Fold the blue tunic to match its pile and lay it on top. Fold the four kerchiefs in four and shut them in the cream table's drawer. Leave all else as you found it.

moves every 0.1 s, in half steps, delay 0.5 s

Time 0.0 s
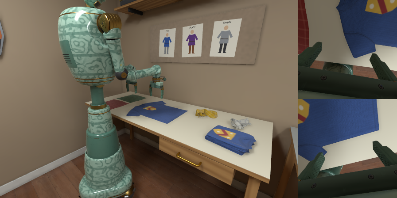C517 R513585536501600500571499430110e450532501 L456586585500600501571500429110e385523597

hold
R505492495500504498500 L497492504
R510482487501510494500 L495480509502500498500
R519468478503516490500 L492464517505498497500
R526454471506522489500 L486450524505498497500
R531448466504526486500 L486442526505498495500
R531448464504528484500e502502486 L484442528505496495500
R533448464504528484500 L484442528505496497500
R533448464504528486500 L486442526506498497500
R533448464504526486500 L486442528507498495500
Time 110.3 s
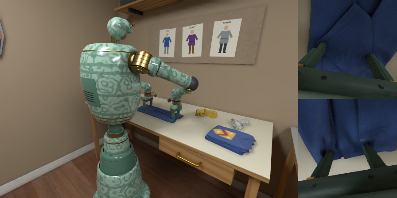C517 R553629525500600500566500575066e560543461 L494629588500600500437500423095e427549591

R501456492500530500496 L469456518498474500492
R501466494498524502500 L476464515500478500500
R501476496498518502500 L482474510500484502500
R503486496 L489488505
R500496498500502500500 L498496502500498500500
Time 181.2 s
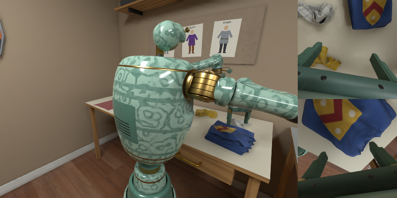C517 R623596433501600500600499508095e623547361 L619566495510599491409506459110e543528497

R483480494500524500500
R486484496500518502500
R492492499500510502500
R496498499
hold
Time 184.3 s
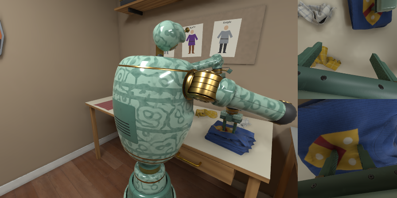C517 R622619448500600500569500428044e623556376 L619566495510599491409506459110e543528497

hold
R498508498
hold
R500508498
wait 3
R498494498
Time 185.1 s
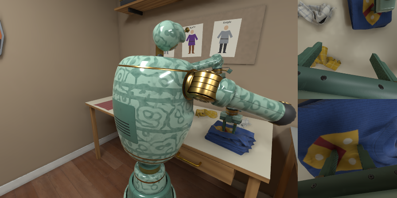C517 R622620448500600500569500428044e622557376 L619566495511599491409506459110e543528497

R498476498500500498504
R496454497
R493436495500498498515
R485430490502496498500
R482432485503494496515
R478434485505494497500
R478436485505494497514
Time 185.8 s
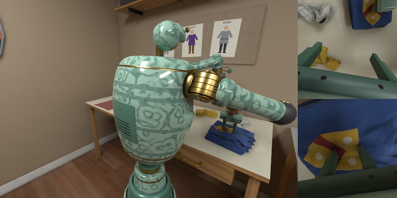C517 R622618448500600500569500428048e623556376 L620566495510599491409506459110e543528497

R478436483503494496500
R478436485503494496508
R484448488503496496500
R487464492502498498500
R493480495
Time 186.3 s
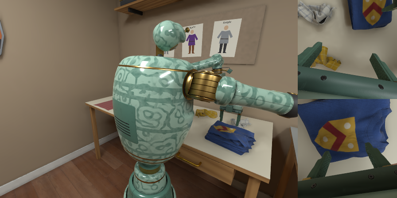C517 R618600445503600503572500430078e625546372 L619566495510599491409506459110e543528497

hold
hold
hold
R505502505500498500497 L490498503500494500500
R512506512500498498491 L477500509500486502496
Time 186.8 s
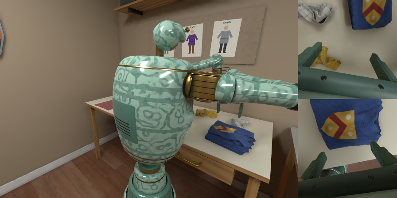C517 R613585441507600506575499434100e626538368 L619566495510599491409506459110e543528497

R520508519502500498500 L462502515497478504500
R523510523502500498494 L451502517497472504497
R527512524502500498500 L445502519499470506500
R527512524505500497494 L445502517499470506497
R527512524 L447502517499470506500
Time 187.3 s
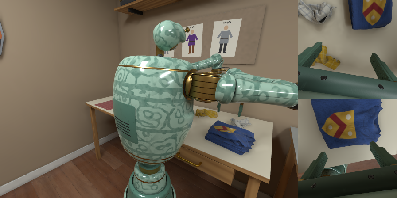C517 R614585442507600506575499434091e626538369 L617566496511599492411506455106e541530502

R527510524502500498494 L447504517497470506497
R529510524503500496500 L447502519497468506500
R527512526505500497494e497520518 L447502519497468506497
R527510524 L447502517499470506500
R527512522503500496493 L447502517499470506497
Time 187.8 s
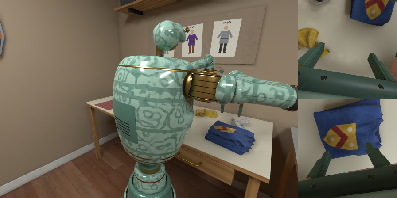C517 R621588449508599509575500434079e626541373 L603567501509599494427503432100e531536518

R527512524503500496500 L447502519499468506500
R527514524503500496496 L447504517497470506497e457496532
R525518524 L447504515499470504500e457500530
R525520524502500498495 L449506515502468502497
R525522522 L451508515502468500500
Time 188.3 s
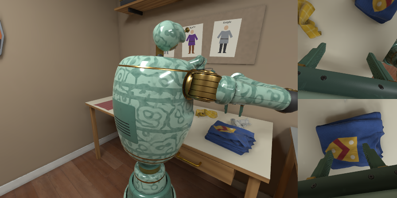C517 R629591455510599511575500434060e626544377 L591568505508600495447500415091e522535528

R523524521502500498496 L451510515500470500500
R523526521 L449510515500470500500
R523524521502500498495 L450512513502470500495
R523526521502500498500 L452512513502470502500
R523526521502500498495 L452510513502468502497
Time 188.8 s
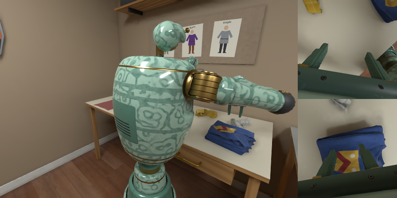C517 R637597462511599513575500434051e625549384 L575570510507600498478499403085e507534539

R523524521 L452510513502470500500
R523524523502500498496 L450510513502470500497
R523526523 L449512515502470500500
R523526521502500498495 L451512515502470500500
R523526521 L452512513502470500500
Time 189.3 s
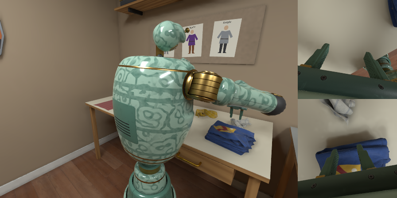C517 R643605469512598514575500434037e623553390 L562573514507600501507501400077e494532544

R523524521 L452510511502470500496
R518518517501500496500 L460508511500476502500e461504505
R512512512 L471506508500482502500
R507506505
R502502500502500500497 L496500499500498500500
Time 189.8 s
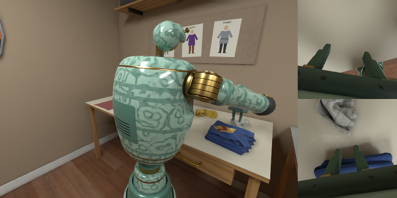C517 R649611474512598515575500434028e621555396 L549576518507600505533502406074e483531547

hold
R498498500500500500500
hold
hold
hold
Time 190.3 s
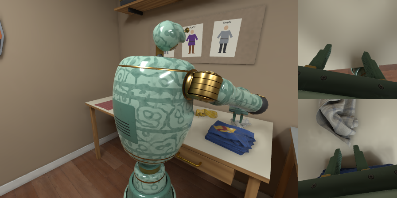C517 R653615478514598515575500434026e618557403 L542578520506600506548503412070e474532548

R502506498500502500500
R502516498500504500500
R502526498502506500500
R504532499502508500500
R506534497502508500500
R504534499502508500500
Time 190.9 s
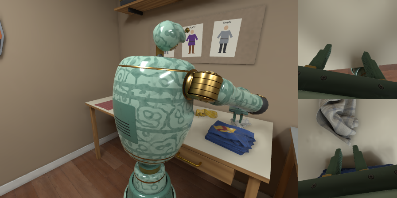C517 R653615478513598515575500434025e618557403 L542578520506600506548503412070e474532548

R502534500502506500500
R502532500
R502526498
R500518500
R498508500
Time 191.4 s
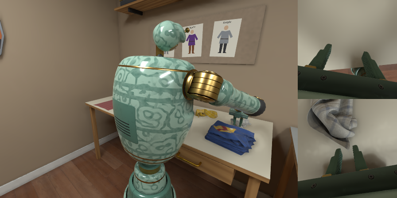C517 R654623478514598516571501430025e617560404 L542578520506600506548503412070e474532548

hold
hold
hold
hold
R500498500500500500491
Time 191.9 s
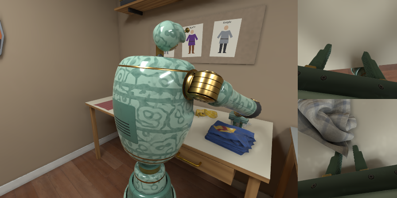C517 R655631478514598516569502428025e614563406 L542578520506600506548503412070e474532548

hold
hold
hold
R500500500500500500493
hold
hold
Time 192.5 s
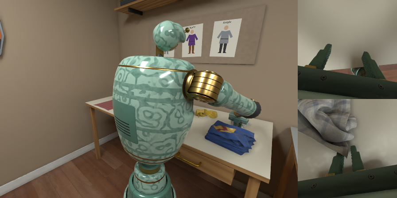C517 R655631478514598516569502428016e614563406 L542578520506600506548503412070e474532548

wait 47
R498498500500500500495
hold
hold
hold
hold
hold
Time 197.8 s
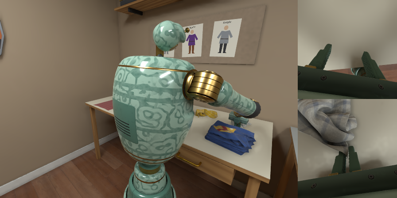C517 R655631478514598516569502428009e614563406 L542578520506600506548503412070e474532548

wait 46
R500488500
R500474502
R499458504502500498500
R499448506505500497500
R499444508505502495500
R501444510505500495500
R500446512505500497500
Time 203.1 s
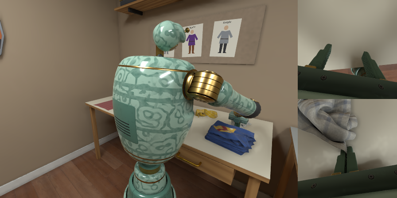C517 R655630478514598516569502428002e614563406 L542578520506600506548503412070e474532548

R500444512507500495500
R498444512507500495500
R498446512507500495500
R499454510505500497500
R499468508502500498500
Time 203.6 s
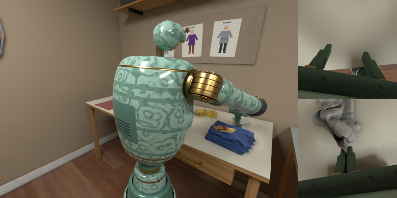C517 R655615480518596520569502428002e618558402 L542578520506600506548503412070e474532548

R499484504502500498500
hold
hold
hold
hold
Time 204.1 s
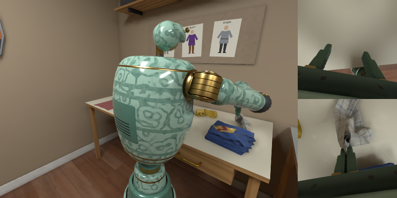C517 R655602483522594525569503428002e620553401 L542578520506600506548503412070e474532548

hold
hold
hold
hold
hold
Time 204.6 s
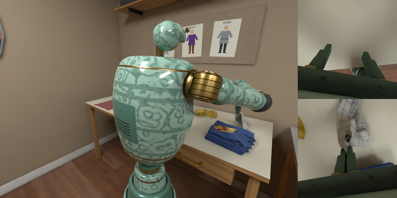C517 R655601484523594526569503428002e620553401 L542578520506600506548503412070e474532548

hold
R498482502502500498500
R497462506505500497500e507480495 L496498499500502500503
R499440508505500495500 L494498499502504500500
R499428510507500493500 L492500499502504500504
R496422512509500493500 L492500499500504500500
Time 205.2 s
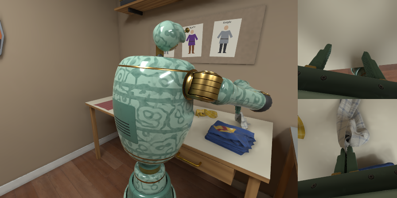C517 R655601484522594526569503428002e620553401 L542578520506600506548503412070e474532548

R496418512509500493500 L494498499500504500500
R497418510509500493500 L494498499500506500500
R497420510509500493500 L492498499500506500504
R494420511507500493500 L492500499500504500500
R492422511507500491500 L492498499500504500503
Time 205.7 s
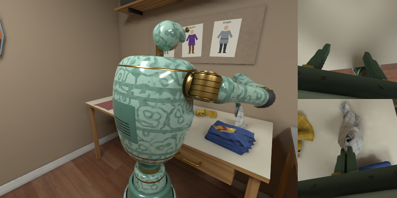C517 R654585486527591531569504428002e622546400 L540578520506600507545503411075e473532548

R488422510509498491500 L492498499502508500500
R485422508509498491500 L492496499504510501505
R481422505508496489500 L492496499504512499500
R479424505508496489500 L492494499504514499504
R477422507508496489500 L492494499506516499500
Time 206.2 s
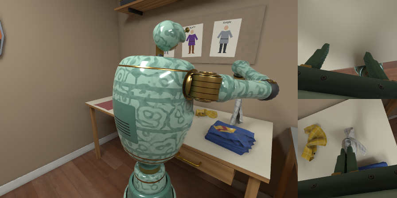C517 R653563489534586538570504428002e623538400 L539578520506600506541503409082e471532548

R475424507508496489500 L492494499506516497505
R471428504508496489500 L492494499505514497500
R469430504508496489500 L492496499504514499504
R465438501508496489500 L492496501504516499500
R462450499505496491500 L492496501501516496500
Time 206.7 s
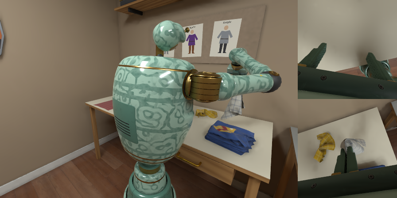C517 R649544491540580545572503431002e624531400 L537577520508599509531506405091e469532548

R454460496501494492500 L494496499491516489500
R449470493499494496500 L496494497484516484503
R443482490497494495500 L494496499482518481500
R439490489497494495500 L494496499482518481500
R437492487496494497500 L494494499480518481500
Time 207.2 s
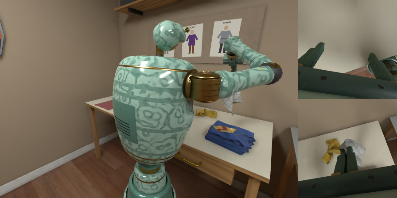C517 R640526492546572552575500434002e623522401 L535576520512599512517510402100e467532548

R435494487494494497500 L494494499480518481504
R435496487495494495500 L494494499480518481500
R435496487497494495500 L494494499480518481500
R435496487496494497500 L494494499480518481500
R437496487496494497500 L494494501482516483503
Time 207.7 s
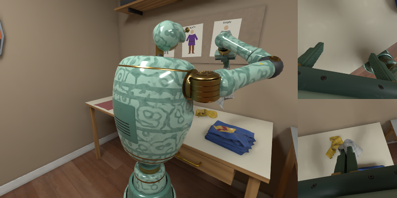C517 R625520490547570553578495438002e622516401 L534575519527596494501494400103e453536546

R447496489496496497500 L494494501486514486500
R463496493496498497500 L496496499490510488500
R480498495498498500500
hold
L500498500500500500500
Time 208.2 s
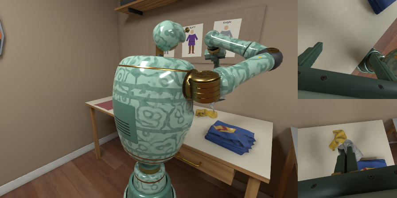C517 R607519486547570553581490442002e620508401 L532574519540587471481476405110e440537542

hold
hold
hold
hold
B496498501
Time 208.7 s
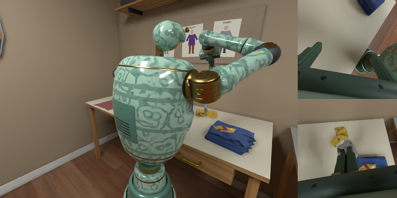C517 R601518485547571553582488444002e618503402 L531573519543582463474472408110e436536540

B489495503
B481490505
B473486506
B465483508
B459480510
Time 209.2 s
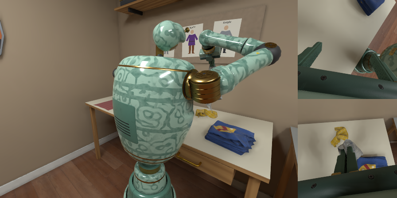C517 R601519485546571553582488444002e617503402 L531573519543582463474472408110e435536539

B453476512
B448474513
R499496494 L499498494 B446473513
B444472513
B443471514
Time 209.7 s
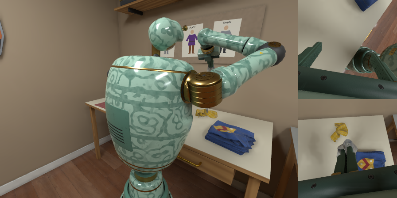C517 R592518471545571554584488447002e611503389 L521573504544582464477472407110e425536521

B443471514
B445472513
B449475512
B453477512
B459479510
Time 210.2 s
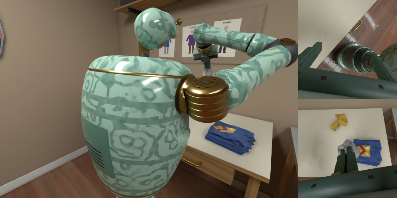C517 R576518444542571557586488451002e600503363 L504573473546582466481472406110e407536486

B465482508
B472486507
B480490505
B488494503
hold
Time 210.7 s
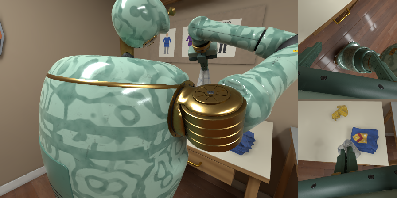C517 R563518419540571559588488455002e590503340 L490573445548582468486472405110e392536454

hold
hold
hold
hold
hold
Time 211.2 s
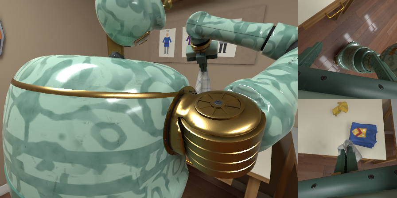C517 R559518410539571559589488456002e588503332 L485573435548582469487472405110e388536442

hold
hold
hold
hold
hold
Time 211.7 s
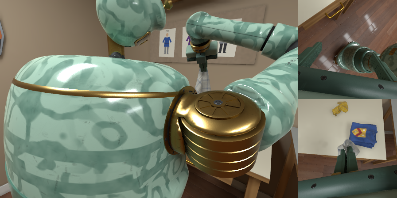C517 R559518411539571559589488456002e587503332 L485573435548582469487472405110e388536442

hold
hold
hold
hold
hold
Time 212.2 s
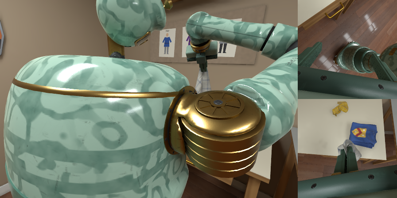C517 R559518411539571559589488456002e587503332 L485573435548582469487472405110e388536442

hold
hold
hold
hold
hold
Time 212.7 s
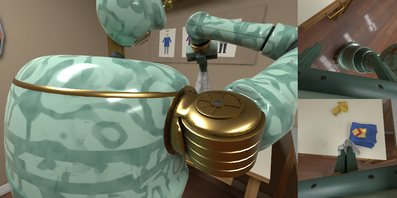C517 R559518411539571559589488456002e587503332 L485573435548582469487472405110e388536442

hold
hold
hold
hold
hold
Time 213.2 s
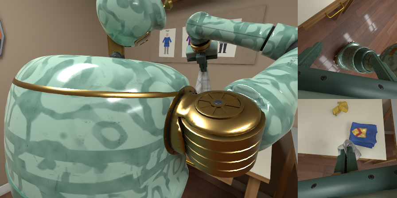C517 R559518411539571559589488456002e587503332 L485573435548582469487472405110e388536442

hold
hold
hold
hold
hold
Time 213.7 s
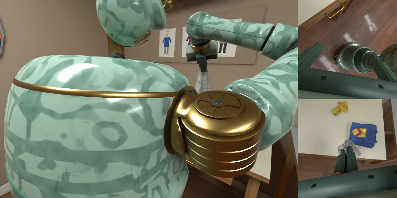C517 R559518411539571559589488456002e587503332 L485573435548582469487472405110e388536442

hold
hold
hold
hold
hold
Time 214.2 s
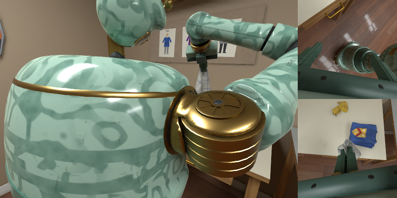C517 R559518411539571559589488456002e587503332 L485573435548582469487472405110e388536442

hold
hold
hold
hold
hold
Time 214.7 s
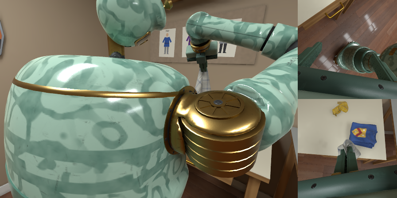C517 R559518411539571559589488456002e587503332 L485573435548582469487472405110e388536442

hold
hold
hold
hold
B499498500
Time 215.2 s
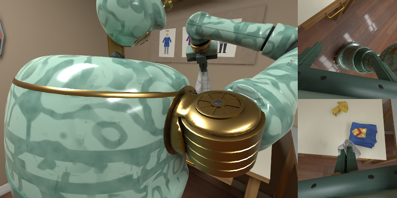C517 R559518411539571559589488456002e587503332 L485573435548582469487472405110e388536442

B496493500
B492485500
B488477500
B484469500
B481463500
B479460501
B477457501
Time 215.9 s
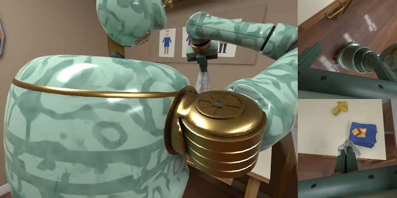C517 R559518410539571559589488456002e588503330 L486573434548582469487471405110e388536441

B477456500
B478458500
B480461500
B482466500
B486473500
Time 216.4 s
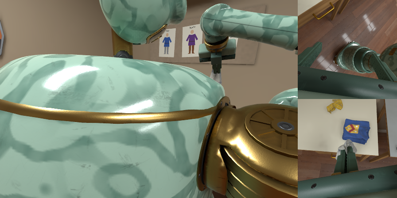C517 R567518389538571559589488456002e597503307 L494573413548582469487472405110e397536417

B490481500
B494489500
hold
hold
hold
